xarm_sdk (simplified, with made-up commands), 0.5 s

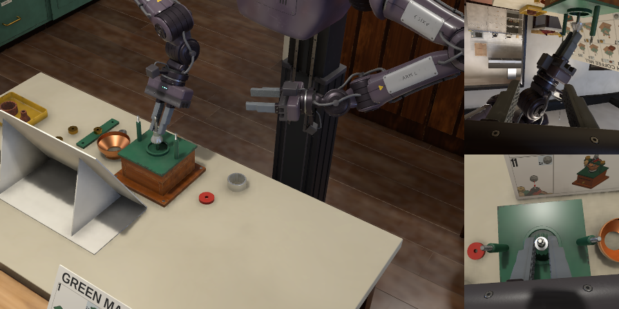R 462 -78 156, 50 5 -87, 11 -99 1, 15. L 283 81 229, 48 -87 -12, 88 48 0, 53. Base. Camera 1402 937 1200, -60 -49 -63, -65 76 3
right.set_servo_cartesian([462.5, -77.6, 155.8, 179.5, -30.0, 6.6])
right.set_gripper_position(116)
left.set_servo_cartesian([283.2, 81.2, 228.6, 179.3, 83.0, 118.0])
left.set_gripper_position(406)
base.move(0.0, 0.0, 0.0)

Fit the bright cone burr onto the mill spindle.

right.set_servo_cartesian([462.0, -77.6, 123.2, 179.6, -30.1, 6.6])
right.set_gripper_position(0)
left.set_servo_cartesian([282.6, 81.1, 228.8, 179.0, 83.0, 117.6])
